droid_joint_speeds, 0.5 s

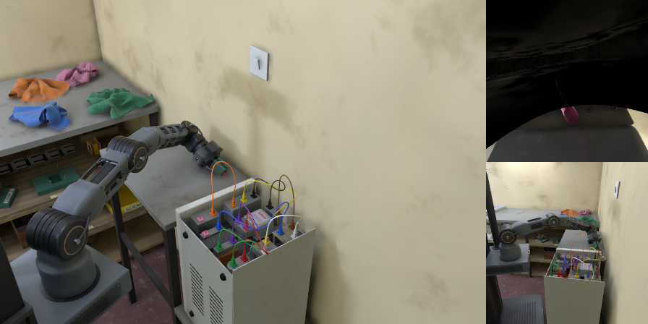R joints -10 72 41 -60 87 -66, 684 -55 22, 1 -87 -49, 100 1 0, 9. Torso joints 443. Camera -425 -899 968, 69 47 -55, 57 -82 1

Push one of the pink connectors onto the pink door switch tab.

[0.04, -0.81, 1.14, 0.12, -0.47, 0.94, 1.00, 0.000]
